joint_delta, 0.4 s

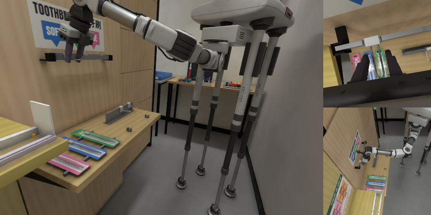R joints -18 96 70 68 -93 -88 10, 869 -243 1076, 19 -35 -92, -89 -47 0, 36. Torso joints 619. Base. Camera 1021 472 1120, -63 -70 -33, -75 65 7

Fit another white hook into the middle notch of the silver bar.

R391484482633479488473500 T499 B500500500
